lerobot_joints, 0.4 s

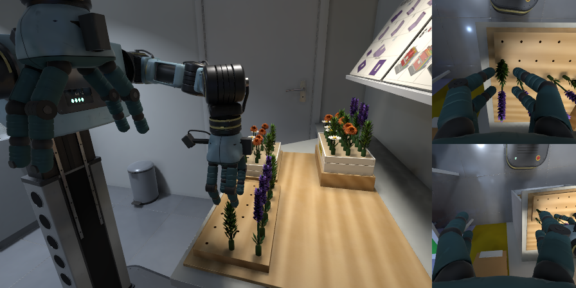R joints 138 55 -124 107 -64 90 135, 439 -253 346, 0 0 -100, 0 100 0, 112, tips 19 -66 131, 19 66 131, -19 66 131, -19 -66 131. L joints 79 -2 -80 57 75 -92 -27, 525 -47 167, 0 1 -100, -9 100 1, 28, tips 19 22 131, 19 -22 130, -19 -21 131, -19 22 131. Torso joints 727. Base. Camera 685 -422 413, -41 85 -32, 91 42 -6
{"right_j1.pos": 137.9, "right_j2.pos": 54.7, "right_j3.pos": -123.8, "right_j4.pos": 107.4, "right_j5.pos": -63.5, "right_j6.pos": 89.8, "right_j7.pos": 134.7, "right_grip.pos": 100, "right_thumb_x.pos": 18.6, "right_thumb_y.pos": -65.9, "right_thumb_z.pos": 131.1, "right_index_x.pos": 18.6, "right_index_y.pos": 65.7, "right_index_z.pos": 131.2, "right_middle_x.pos": -18.6, "right_middle_y.pos": 65.7, "right_middle_z.pos": 131.2, "right_ring_x.pos": -18.6, "right_ring_y.pos": -65.7, "right_ring_z.pos": 131.2, "left_j1.pos": 78.6, "left_j2.pos": -2.4, "left_j3.pos": -80.5, "left_j4.pos": 56.8, "left_j5.pos": 74.8, "left_j6.pos": -92.2, "left_j7.pos": -26.9, "left_grip.pos": 25, "left_thumb_x.pos": 18.9, "left_thumb_y.pos": 21.8, "left_thumb_z.pos": 130.8, "left_index_x.pos": 18.6, "left_index_y.pos": -22.2, "left_index_z.pos": 130.4, "left_middle_x.pos": -18.6, "left_middle_y.pos": -21.5, "left_middle_z.pos": 130.7, "left_ring_x.pos": -18.6, "left_ring_y.pos": 21.8, "left_ring_z.pos": 130.7, "t1.pos": 727.3, "forward.pos": 0.0, "left.pos": 0.0, "turn_left.pos": 0.0}

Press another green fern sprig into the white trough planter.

{"right_j1.pos": 137.9, "right_j2.pos": 54.7, "right_j3.pos": -123.8, "right_j4.pos": 107.4, "right_j5.pos": -63.5, "right_j6.pos": 89.7, "right_j7.pos": 134.6, "right_grip.pos": 100, "right_thumb_x.pos": 18.6, "right_thumb_y.pos": -65.8, "right_thumb_z.pos": 131.2, "right_index_x.pos": 18.6, "right_index_y.pos": 65.7, "right_index_z.pos": 131.2, "right_middle_x.pos": -18.6, "right_middle_y.pos": 65.7, "right_middle_z.pos": 131.2, "right_ring_x.pos": -18.6, "right_ring_y.pos": -65.7, "right_ring_z.pos": 131.2, "left_j1.pos": 78.4, "left_j2.pos": -3.7, "left_j3.pos": -80.5, "left_j4.pos": 55.2, "left_j5.pos": 74.4, "left_j6.pos": -91.5, "left_j7.pos": -27.1, "left_grip.pos": 25, "left_thumb_x.pos": 18.9, "left_thumb_y.pos": 21.8, "left_thumb_z.pos": 130.8, "left_index_x.pos": 18.6, "left_index_y.pos": -21.5, "left_index_z.pos": 130.3, "left_middle_x.pos": -18.6, "left_middle_y.pos": -21.6, "left_middle_z.pos": 130.7, "left_ring_x.pos": -18.6, "left_ring_y.pos": 21.9, "left_ring_z.pos": 130.6, "t1.pos": 727.3, "forward.pos": 0.0, "left.pos": -0.1, "turn_left.pos": 0.0}
